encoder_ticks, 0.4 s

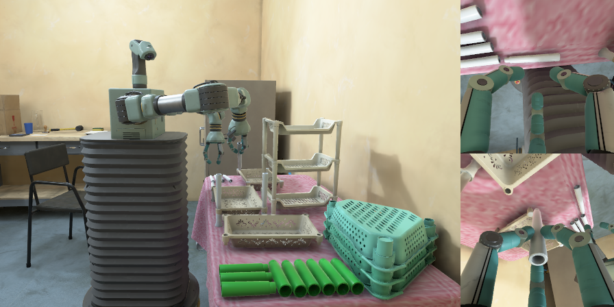R joints 99 33 -94 110 -104 81 111, 462 -42 225, 3 34 -94, -55 79 27, 11, tips 0 -13 145, 12 7 146, -13 7 146. L joints 88 46 -95 136 -124 93 6, 349 144 136, 0 -15 -99, 55 -82 13, 40, tips 0 28 147, 24 -14 147, -24 -14 146. Torso joints 312. Base. Camera 410 -1449 459, 1 98 -17, 100 -1 1
3170,2419,983,3304,869,2971,3307,11,0,-13,145,12,7,146,-13,7,146,3045,2567,965,3590,640,3102,2118,40,0,28,147,24,-14,147,-24,-14,146,312,0,0,2048

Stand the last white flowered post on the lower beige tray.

3210,2268,873,3106,832,3111,3466,40,0,20,121,-28,-16,104,27,-16,105,2994,2501,858,3562,499,3140,2172,40,0,28,147,24,-14,147,-24,-13,146,312,0,0,2048
